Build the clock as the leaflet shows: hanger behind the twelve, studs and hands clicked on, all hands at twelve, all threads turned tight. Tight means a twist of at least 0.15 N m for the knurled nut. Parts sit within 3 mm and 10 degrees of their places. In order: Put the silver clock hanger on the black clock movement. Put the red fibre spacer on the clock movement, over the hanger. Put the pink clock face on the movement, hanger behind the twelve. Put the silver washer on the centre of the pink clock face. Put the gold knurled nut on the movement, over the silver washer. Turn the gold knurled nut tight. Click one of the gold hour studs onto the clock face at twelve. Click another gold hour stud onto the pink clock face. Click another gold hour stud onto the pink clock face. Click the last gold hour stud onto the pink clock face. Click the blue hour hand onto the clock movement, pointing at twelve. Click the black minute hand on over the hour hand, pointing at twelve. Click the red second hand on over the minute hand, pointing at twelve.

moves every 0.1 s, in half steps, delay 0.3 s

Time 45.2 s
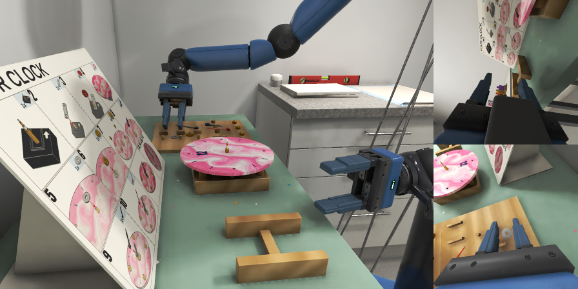C521 R470567452497571430400500504031e550509486 L543559355406500467500600500060e666518364

R506510501519476499500
R503512500512486499500
R503508500
hold
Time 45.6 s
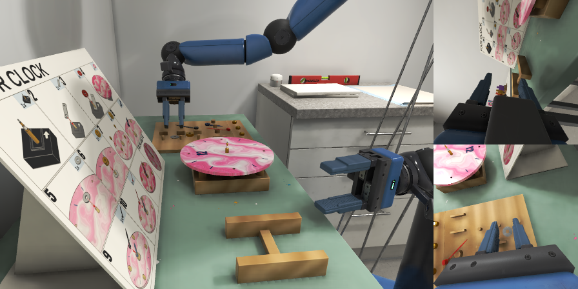C521 R471566452507580440401499488031e546506483 L543559355406500467500600500060e666518364

hold
R500500500
hold
hold
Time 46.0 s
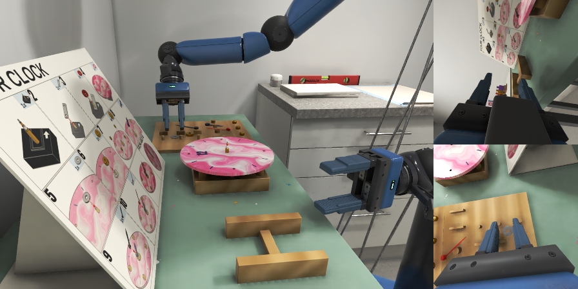C521 R471568452509582443401500484031e544504482 L543559355406500467500600500060e666518364

R500510500
R500520500
R500522500
R500518500
R500510500
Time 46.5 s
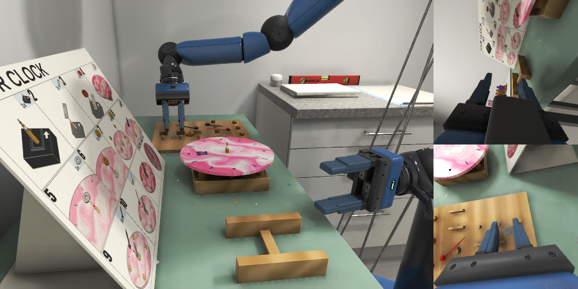C521 R471569452509582443401500484031e544503482 L543559355406500467500600500060e666518364

hold
hold
R500504500501500502490
hold
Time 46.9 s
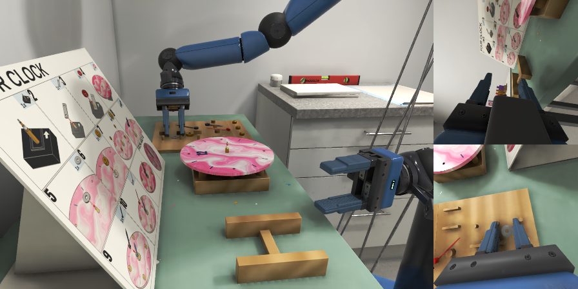C521 R471572452509582443401500484031e542502482 L543559355406500467500600500060e666518364

R502504499500500500500
hold
hold
hold
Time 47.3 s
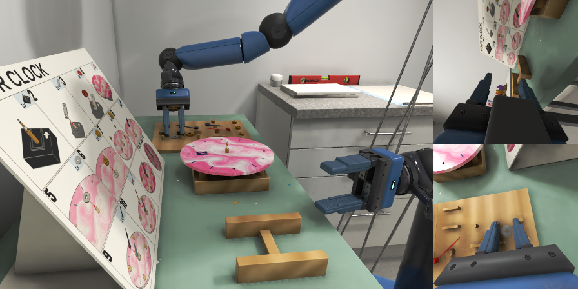C521 R471572452509582443401500484031e543502482 L543559355406500467500600500060e666518364

R500504500500500500509
hold
hold
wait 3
R499496498
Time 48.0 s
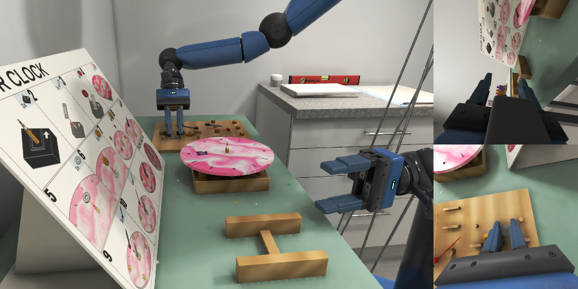C521 R471572452509582443401500484022e542502482 L543559355406500467500600500060e666518364

R499486498
R500478500
R502476499
R502480499
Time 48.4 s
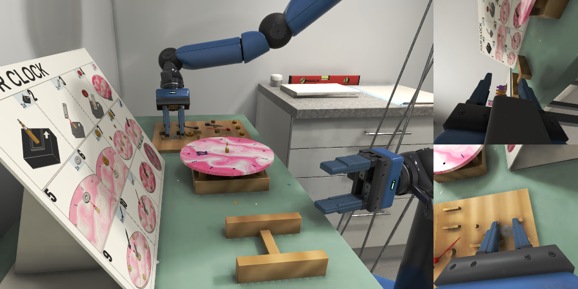C521 R471572452509582443401500484030e543502482 L543559355406500467500600500060e666518364

hold
R500498500
hold
hold
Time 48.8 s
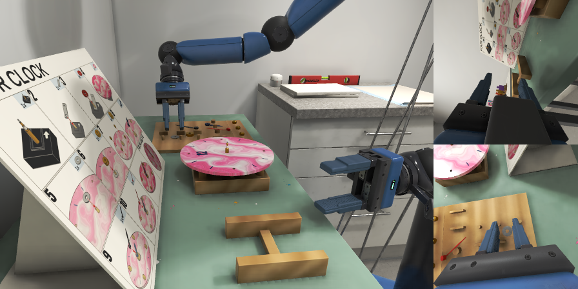C521 R471567452509582443401500484030e544504482 L543559355406500467500600500060e666518364

hold
R501512502
R501524502
R500524500
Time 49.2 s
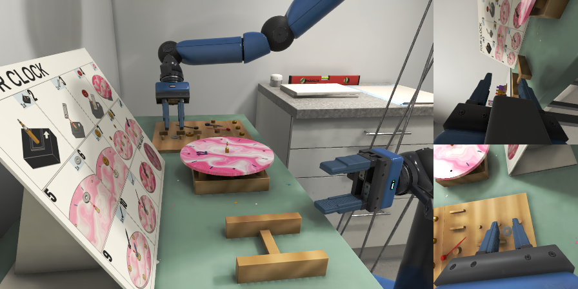C521 R471568452509582443401500484030e544504482 L543559355406500467500600500060e666518364

R500518500
R500510500
hold
hold
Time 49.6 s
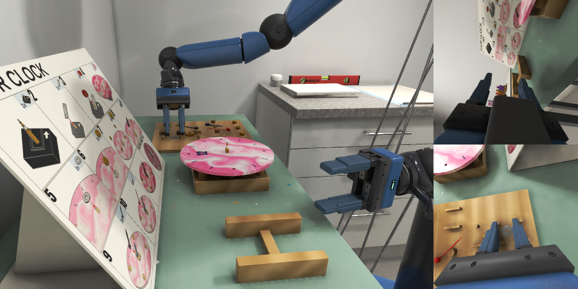C521 R471572452509582443401500484030e543503482 L543559355406500467500600500060e666518364

R500504500502500499491
hold
hold
hold
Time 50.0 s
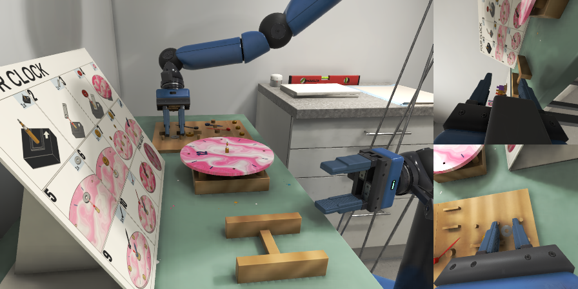C521 R471572452509582443401500484030e543502482 L543559355406500467500600500060e666518364

hold
hold
R500504500500500500509
hold
hold
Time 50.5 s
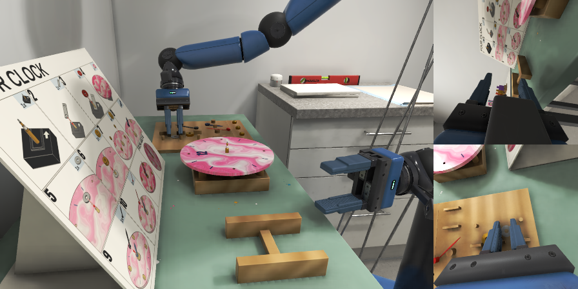C521 R471572452510582443401500484021e542501482 L543559355406500467500600500060e666518364

hold
R502498499
R502486499
R500478500
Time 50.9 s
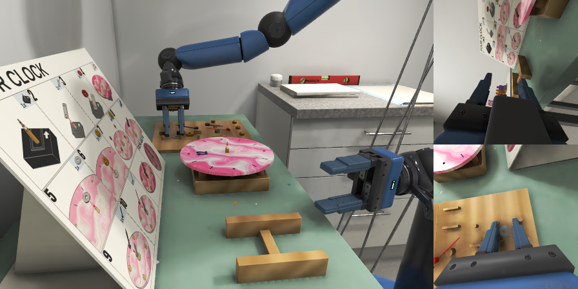C521 R471572452510582443401500484030e542501482 L543559355406500467500600500060e666518364

R500476500
R502480499
hold
R500498500
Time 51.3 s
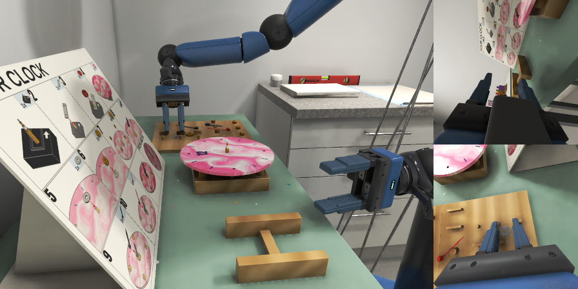C521 R471569452510582443401500484030e543503482 L543559355406500467500600500060e666518364

hold
hold
hold
R504492502
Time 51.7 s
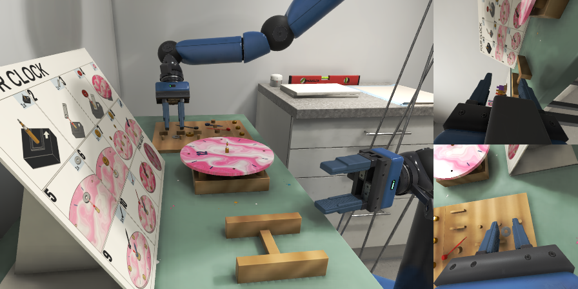C521 R471567452510582443401500484030e544504482 L543559355406500467500600500060e666518364

R505488504498504501500
R502492503490514500500
R500498500483522500500
R499502498480524500500
R499502498480522500500
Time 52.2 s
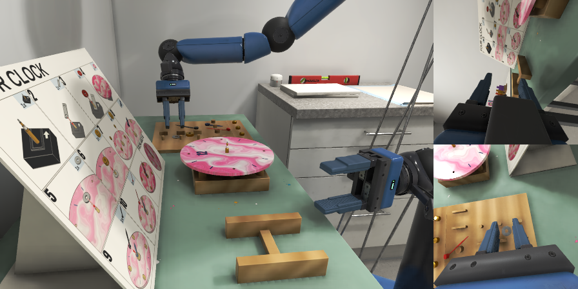C521 R472566452509582443401500485030e546505482 L543559355406500467500600500060e666518364

R500504500486514500500
R503508500494506499500
R500506500
hold
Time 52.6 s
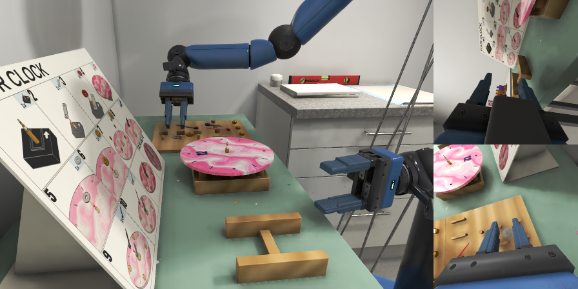C521 R472566452498573431400500502030e551510485 L543559355406500467500600500060e666518364

hold
hold
hold
R500510500498496501500
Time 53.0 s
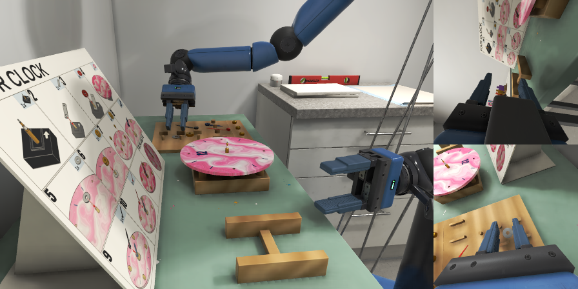C521 R472567452497571430400500505030e552511486 L543559355406500467500600500060e666518364

R500522500498490501500
R500524500500492500500
R500520500
hold
R503502500
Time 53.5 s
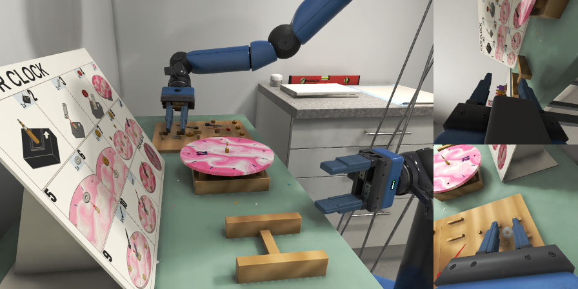C521 R472570452499570429400500501030e549508486 L543559355406500467500600500060e666518364

hold
hold
R502502499500500500491
hold
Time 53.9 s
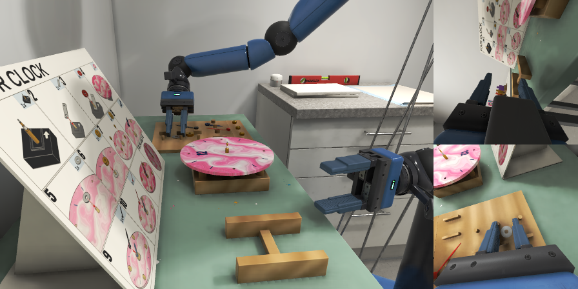C521 R472572452500571429400499500030e548507486 L543559355406500467500600500060e666518364

hold
hold
hold
hold
hold
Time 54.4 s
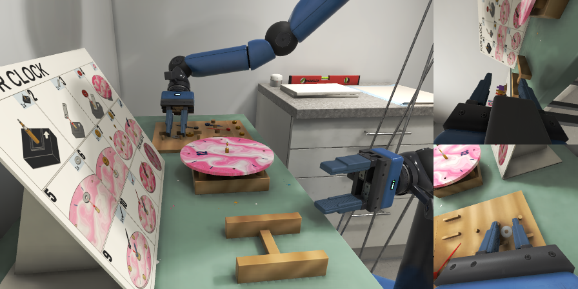C521 R472572452500570429400500500027e548507486 L543559355406500467500600500060e666518364

hold
R500486500
R502466496
R510448480500506500500
R524438461500512500500
R535440443500514500500
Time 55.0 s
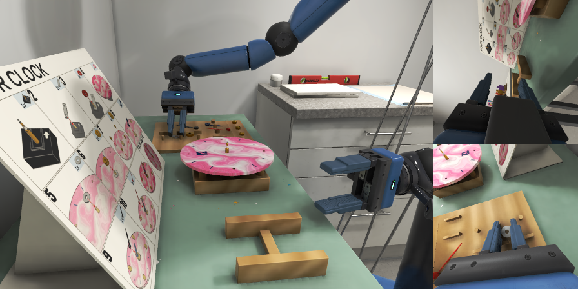C521 R472571452500571429400499500023e549508486 L543559355406500467500600500060e666518364

R542450428500518500500
R546462420499520498500
R548470419499522498500
R548478419498522501500
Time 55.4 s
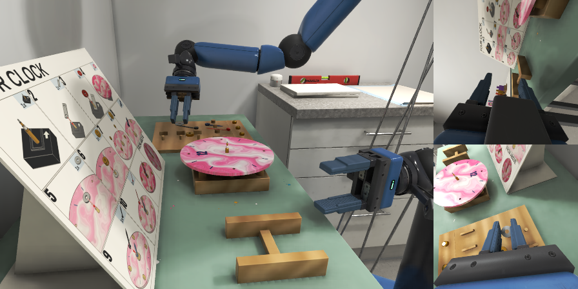C521 R476559445494571430400499507023e560517482 L543559355406500467500600500060e666518364

R549484418498522501500
R549488418499522498500
R549492418499522498500
R547496422498518501500
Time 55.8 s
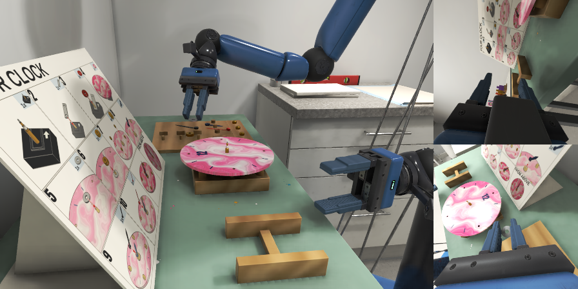C521 R487552427483571432403499523023e575525475 L543559355406500467500600500060e666518364

R544500427498516501500
R537504439500512500500
R529508455500506500500
R518510470500504500500
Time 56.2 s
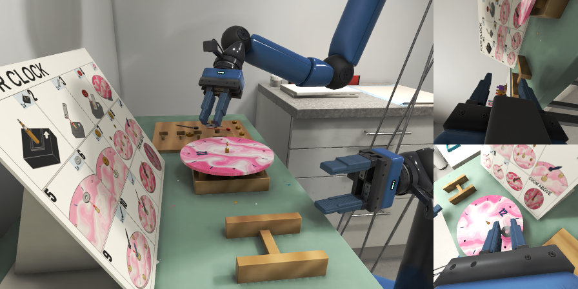C521 R498550409472571435408500539023e587529471 L543559355406500467500600500060e666518364

R510510483
R507508493
hold
R500500500
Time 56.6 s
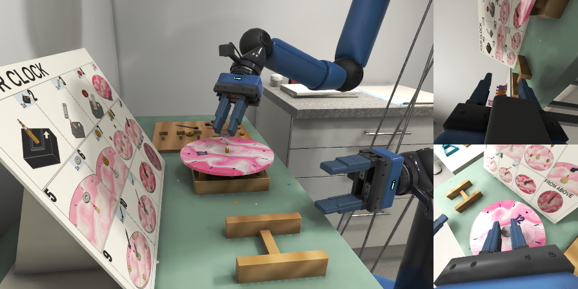C521 R505552398468571437411499545023e592530470 L543559355406500467500600500060e666518364

hold
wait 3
R499510498
R500522497
R502528499497500500500
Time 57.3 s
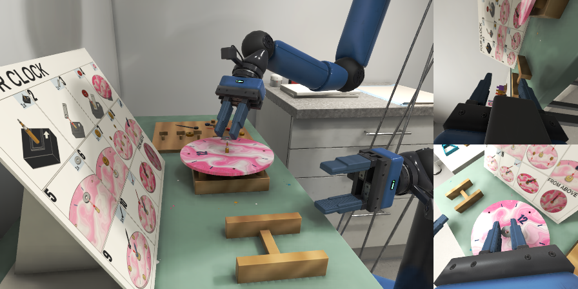C521 R505553397468571437411499545023e593531470 L543559355406500467500600500060e666518364

R500528500
R500522500500500500500
R500514500
R500508500
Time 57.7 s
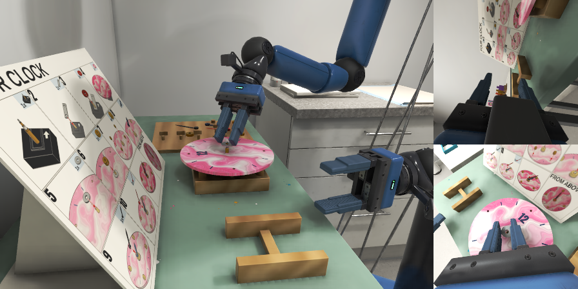C521 R505557397468570437411500545023e594531470 L543559355406500467500600500060e666518364

hold
hold
R500502500500500500508
hold
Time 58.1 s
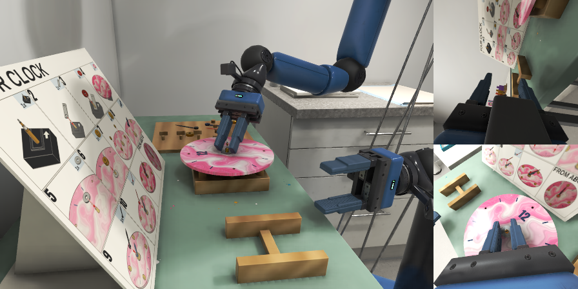C521 R505560397468570437411500545023e594531471 L543559355406500467500600500060e666518364

hold
hold
hold
hold
R500484500
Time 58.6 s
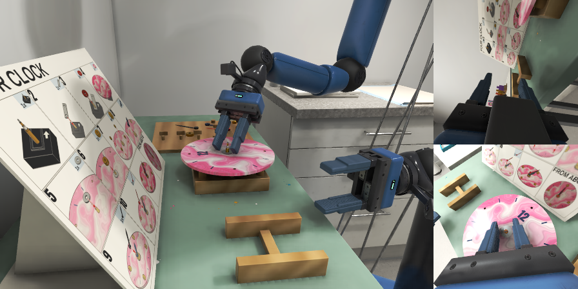C521 R505560397468570436411500545031e594531471 L543559355406500467500600500060e666518364

R500466500
R500452500
R499452506
R492468520500504500500
R484486539500508500500
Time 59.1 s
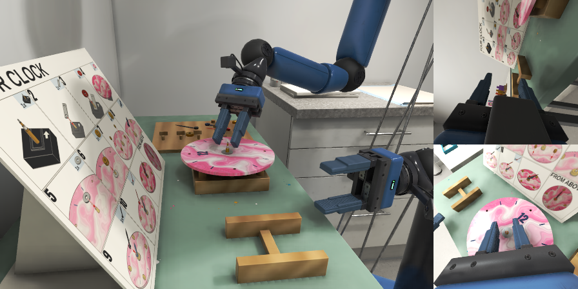C521 R505556397468570437411500545031e594531470 L543559355406500467500600500060e666518364

R474498563498514501500
R465502584495522503500
R460508592495530503500
R460514595495534503500
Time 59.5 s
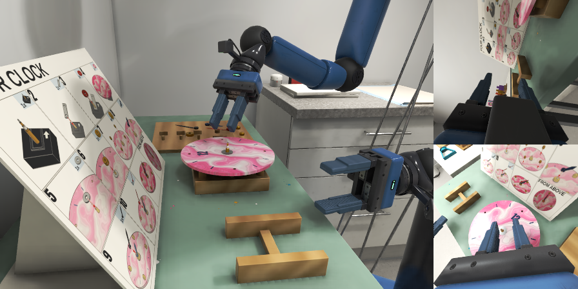C521 R503550403465570438413500549031e593531471 L543559355406500467500600500060e666518364

R460516592496534505500
R461518590496534505500
R461520590495534506500
R462524591496534508500
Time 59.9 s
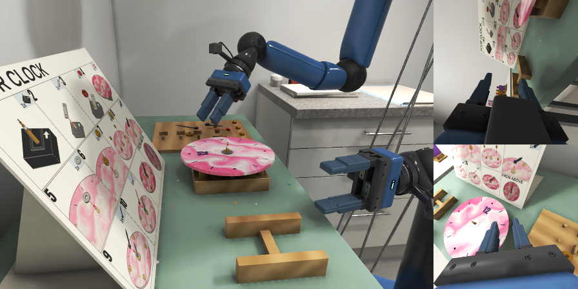C521 R495551421452567444424500565031e597532475 L543559355406500467500600500060e666518364

R464530590497532507500
R466534583498528504500
R473536566498522504500
R481534548500514503500
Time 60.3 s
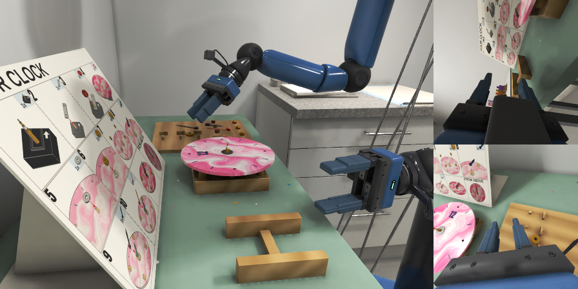C521 R485557444434562457446500584031e602532478 L543559355406500467500600500060e666518364

R491528529501508502500
R495520513
R498512504
hold
